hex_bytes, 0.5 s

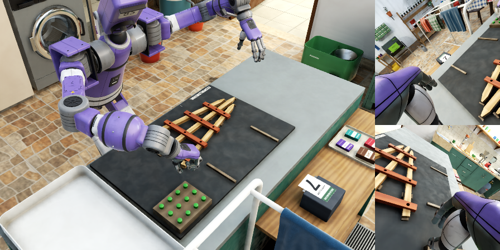R -7 922 844, 0 100 1, 88 -1 47, 26, tips 15 27 124, 24 68 126, 6 67 125, -10 40 66. L 252 777 1363, 0 100 0, -54 0 84, 96, tips 15 12 123, 21 -106 124, 4 -106 125, -13 -107 122. Base. Camera 1007, 0 65 76, 100 0 0

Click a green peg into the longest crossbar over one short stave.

68F71A8598027E5882BB5800800800800800800800800800800800800800800800800800800000800800800800800800800800800800800800800800800
